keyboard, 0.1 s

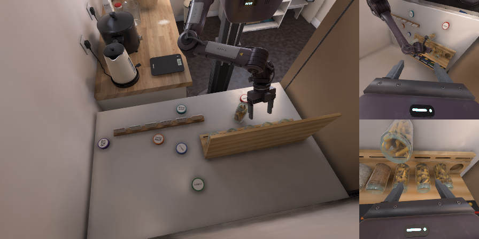R 348 703 424, 15 85 -50, 96 0 29, 86. L 430 320 684, -40 76 -51, 82 54 17, 80. Base. Camera 862, -4 87 50, 100 4 0

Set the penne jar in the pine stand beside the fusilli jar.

R> a15 r1 w18 k2 q2
